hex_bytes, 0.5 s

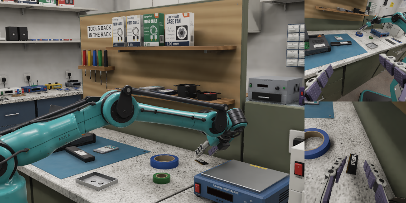R 205 427 1348, -29 66 69, 92 1 39, 49. L -698 271 1278, 93 33 15, 27 -36 -89, 116. Camera 471, 0 16 99, 100 1 0

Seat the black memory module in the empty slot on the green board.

80E8018148098047EB9317FE8017FB800800800000
